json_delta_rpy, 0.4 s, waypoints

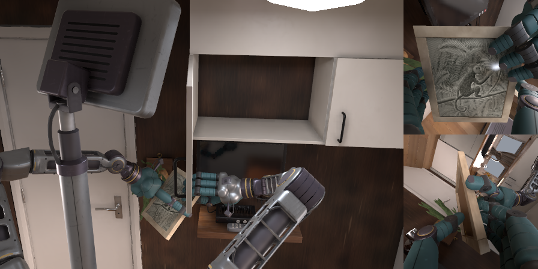R 751 -154 1344, 16 96 -25, -48 29 83, 34, tips 0 -33 232, 37 30 235, 0 30 235, -37 30 235. L 772 -69 1293, 41 -58 -71, -79 -62 5, 202, tips 0 134 222, 37 -131 225, 0 -131 225, -37 -131 225. Camera -634 -286 2128, 94 6 -34, 7 -100 1

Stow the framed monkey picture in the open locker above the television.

{"right": {"position": {"x": 4.2, "y": 10.6, "z": -6.3}, "rotation": {"roll": 3.0, "pitch": -0.1, "yaw": 1.3}, "grip": 0.10, "thumb": {"thumb_x": 0.0, "thumb_y": 6.2, "thumb_z": -0.1}, "index": {"index_x": 0.0, "index_y": -8.2, "index_z": -0.1}, "middle": {"middle_x": 0.0, "middle_y": -8.2, "middle_z": -0.1}, "ring": {"ring_x": 0.0, "ring_y": -8.2, "ring_z": -0.1}}, "left": {"position": {"x": 0.3, "y": -0.3, "z": 0.5}, "rotation": {"roll": 0.0, "pitch": 0.1, "yaw": -0.1}, "thumb": {"thumb_x": 0.0, "thumb_y": -17.0, "thumb_z": 7.0}, "index": {"index_x": 0.0, "index_y": 9.6, "index_z": 4.2}, "middle": {"middle_x": 0.0, "middle_y": 10.9, "middle_z": 5.0}, "ring": {"ring_x": 0.0, "ring_y": 10.5, "ring_z": 4.1}}}
